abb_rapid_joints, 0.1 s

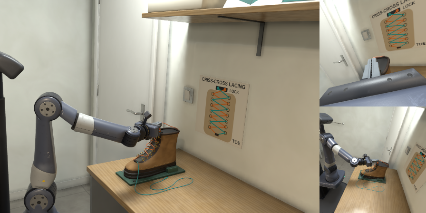R joints 21 10 96 108 48 -114, 589 -31 255, 91 42 3, 42 -91 0, 1. Torso joints 305. Base. Camera -205 -1167 642, 56 80 -21, 83 -56 6
MoveAbsJ [20.8,10.5,96.3,107.8,48.3,-113.9], vmax, fine, tool0;
g_MoveTo 1.0;
Set_torso [305.4];
Set_base [0.0,0.0,0.0];

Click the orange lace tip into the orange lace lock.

MoveAbsJ [20.7,10.7,96.5,106.6,47.8,-113.2], vmax, fine, tool0;
g_MoveTo 0.0;
